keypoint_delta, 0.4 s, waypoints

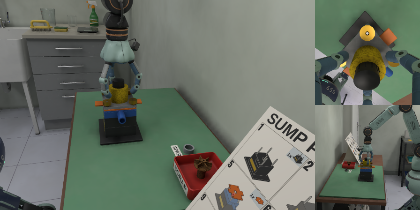R -104 272 642, 0 100 1, 50 0 -87, 71, tips 0 -44 146, 38 21 146, -38 22 146. Base. Camera 435, 3 45 90, 100 -6 0

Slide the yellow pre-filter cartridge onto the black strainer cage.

R500468500499500504503500496t500499500i500500500m499500500
